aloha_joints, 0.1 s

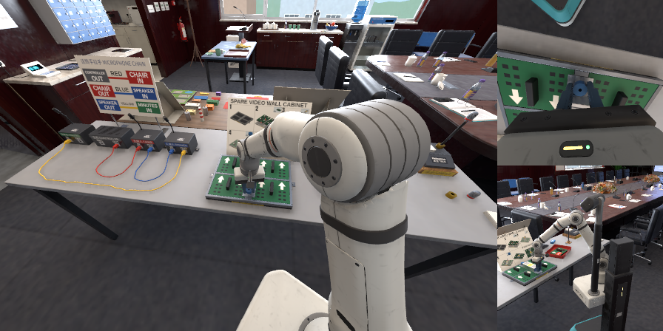R joints -57 27 107 1 47 -165, 335 428 857, -1 0 -100, -67 75 1, 26. Torso joints 395. Base. Camera -10 195 1428, 58 39 -71, 56 -83 0
[-0.996, 0.463, 1.861, 0.011, 0.817, -2.881, 0.24, 0.395, 0.000, 0.000, 0.000]

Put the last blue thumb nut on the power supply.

[-0.997, 0.468, 1.863, 0.011, 0.810, -2.881, 0.00, 0.395, 0.000, 0.000, 0.000]
